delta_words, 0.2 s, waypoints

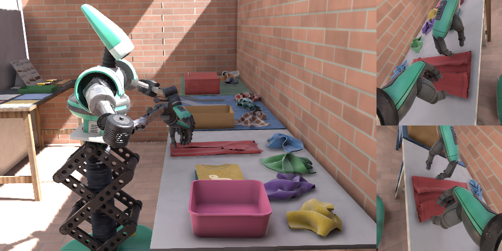R -56 539 1644, 3 100 3, 61 -4 79, 35, tips 15 22 125, 21 72 125, 4 72 126, -13 73 121, -28 75 109. L -40 528 1779, 2 100 -2, -65 3 76, 35, tips 15 -22 124, 21 -72 126, 4 -72 125, -12 -73 122, -28 -75 109. Base. Camera 600, -1 27 96, 100 2 0

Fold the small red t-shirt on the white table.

R left 6 down 14 away 8 cw 2 open 1t500500500i500500501m500500500r500500500l500500500 L left 23 down 23 near 10 ccw 1t500500500i500500500m500500500r500500500l500500500 B500500500
